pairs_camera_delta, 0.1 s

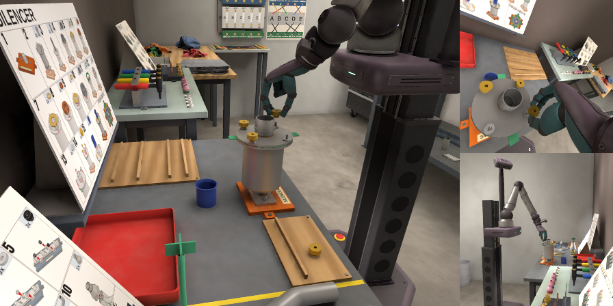R 120 -107 816, -2 91 42, -83 -25 50, 18, tips 15 30 124, 24 64 125, 6 63 125, -10 43 56, -22 42 51. Base. Camera 469, 2 -91 -42

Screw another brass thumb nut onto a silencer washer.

position x=+0 y=+9 z=+4 grip=-15 thumb thumb_x=+1 thumb_y=+13 thumb_z=-4 index index_x=-1 index_y=-7 index_z=-2 middle middle_x=+0 middle_y=-7 middle_z=-3 ring ring_x=+0 ring_y=+0 ring_z=+1 little little_x=+0 little_y=+0 little_z=+0 | base forward=+0 left=+0 turn_left=+0.0
